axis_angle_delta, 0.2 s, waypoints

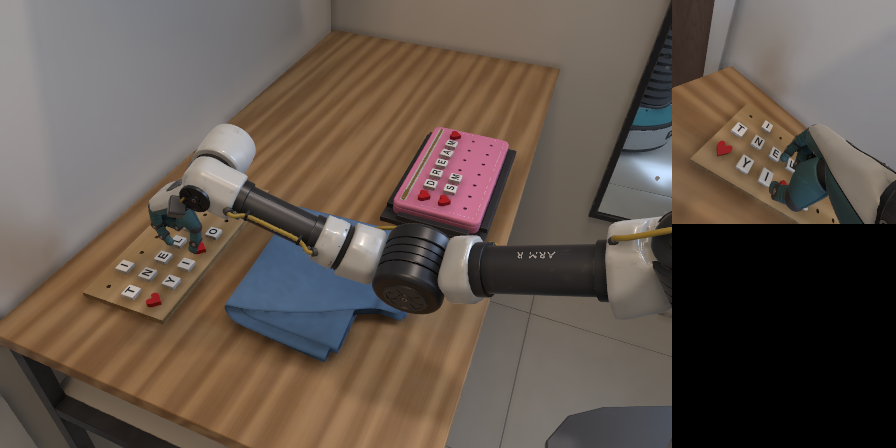R 667 -505 70, 1 -1 -100, 92 -40 1, 19, tips 15 23 124, 15 70 126, 6 44 74, -10 40 66, -22 39 60. Base. Camera 419 197 710, -2 -76 -65, -100 2 0

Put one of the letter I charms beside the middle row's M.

position: 0.0 0.1 -2.6; rotation: -0.30 -0.94 0.18 0.1; gripper: 1.9; thumb: 0.0 0.0 0.0; index: 0.0 0.0 0.0; middle: 0.0 0.0 0.0; little: 0.0 0.0 0.0
base: 0.0 0.0 0.0
